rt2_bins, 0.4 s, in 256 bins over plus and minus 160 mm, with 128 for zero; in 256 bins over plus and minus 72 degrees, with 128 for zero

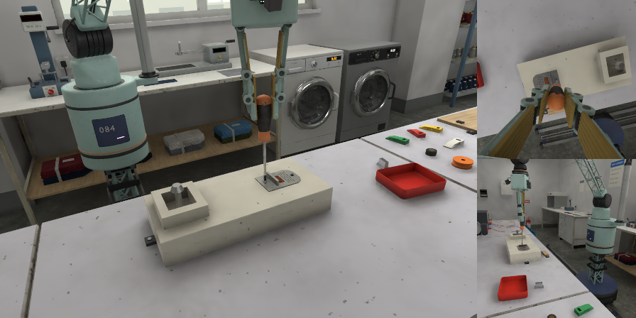R 879 291 252, 0 0 -100, -39 -92 0, 31. Camera 1455 -29 461, -82 36 -45, 43 90 -5

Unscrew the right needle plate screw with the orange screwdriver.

0 128 129 127 128 128 66 253
